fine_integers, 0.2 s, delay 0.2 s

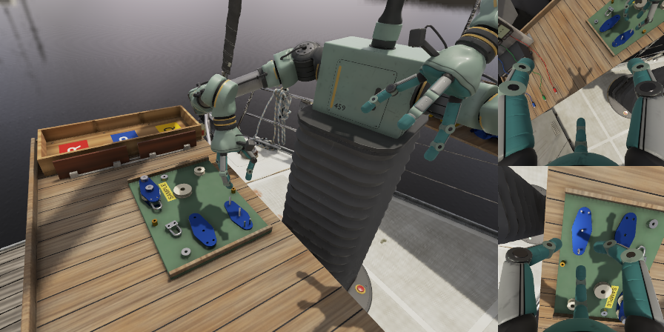R 431 -161 990, 4 26 -97, 82 -56 -11, 52, tips 0 -41 147, 27 15 147, -27 15 147. L 357 182 1256, 52 -28 -81, -39 -92 7, 142, tips 0 82 147, 71 -41 147, -71 -41 147. Base. Camera 870 279 1465, -62 -54 -57, -68 73 5
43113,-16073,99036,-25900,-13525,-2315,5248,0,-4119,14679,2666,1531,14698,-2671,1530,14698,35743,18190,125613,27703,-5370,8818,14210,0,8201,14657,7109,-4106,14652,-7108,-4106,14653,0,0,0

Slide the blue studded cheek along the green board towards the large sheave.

43792,-12997,93205,-27823,-14511,-10,2851,0,-2198,14679,1868,1063,14706,-1872,1061,14706,35767,18316,125577,27690,-5369,8810,14210,0,8202,14656,7110,-4106,14652,-7110,-4106,14652,-5,-4,3
